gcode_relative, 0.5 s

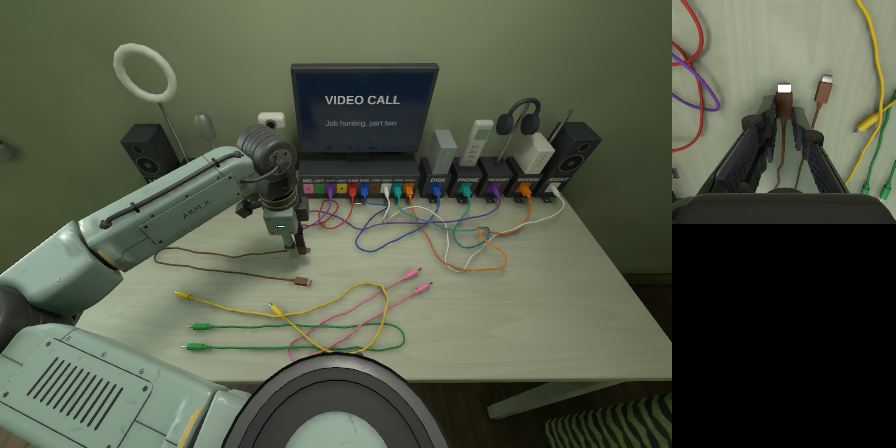R 599 93 64, 0 -5 -100, -100 -1 0, 16. Base. Head 0 50. Camera 233 0 572, 65 0 -76, 0 -100 0

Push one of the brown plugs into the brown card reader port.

G91 G1 X58.7 Y52.4 Z17.4 A-0.4 B-0.2 C41.6 S10.6
